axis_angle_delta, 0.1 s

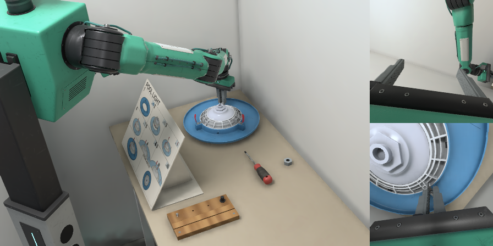R 714 -280 49, 0 0 -100, 11 99 0, 8. L 412 -59 407, 57 -78 27, 14 -23 -96, 110. Base. Camera -864 -1083 1202, 69 44 -58, 47 -88 -10

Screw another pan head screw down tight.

right position: 0.0 0.0 0.0; rotation: 0.00 0.01 1.00 11.4; gripper: 1.1
base: 0.0 0.0 0.0
